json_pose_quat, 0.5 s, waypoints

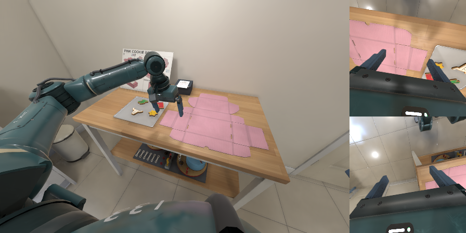R 328 -350 203, 0 0 -100, 0 100 0, 110. L 489 183 131, 12 -16 -98, 11 98 -14, 110. Base. Head 19 40. Camera 110 27 446, 73 24 -64, 32 -95 0
{"right": {"position": [0.328, -0.350, 0.203], "rotation": [0.000, 0.000, 1.000, 0.000], "gripper": 0.110}, "left": {"position": [0.489, 0.183, 0.131], "rotation": [0.066, 0.049, 0.994, -0.075], "gripper": 0.110}, "base": [0.000, 0.000, 0.000], "head": [0.324, 0.700]}

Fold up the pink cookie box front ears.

{"right": {"position": [0.329, -0.350, 0.203]}, "left": {"position": [0.480, 0.200, 0.130], "rotation": [0.026, -0.003, 0.998, -0.061]}}
